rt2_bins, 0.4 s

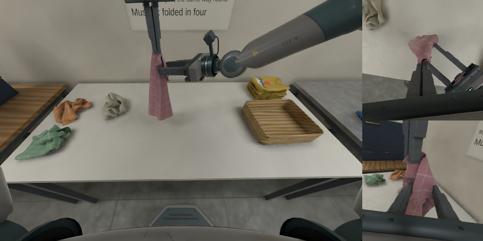R 620 62 339, 46 85 -25, 88 -47 0, 50. L 596 83 416, 0 0 -100, 34 -94 0, 2. Base. Head 0 49. Camera 134 0 575, 66 0 -75, 0 -100 0

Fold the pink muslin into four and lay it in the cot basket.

0 129 127 127 128 128 128 156 128 128 128 128 128 128 255 128 128 128 128 128
